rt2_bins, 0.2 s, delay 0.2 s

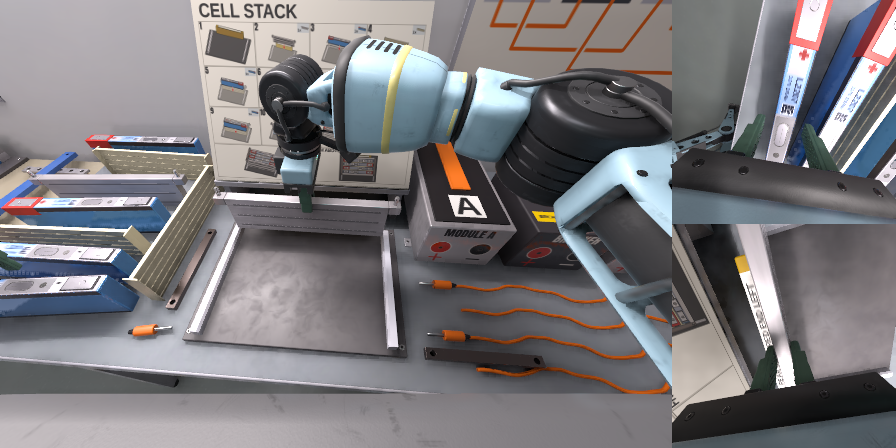R 528 56 121, 1 0 -100, -100 7 -1, 20. L 363 557 103, -1 0 -100, 100 4 -1, 52. Base. Head 0 50. Camera 185 0 461, 64 0 -77, 0 -100 0

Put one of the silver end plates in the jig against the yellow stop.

0 130 128 119 128 129 127 255 128 128 128 128 128 128 134 128 128 128 128 128
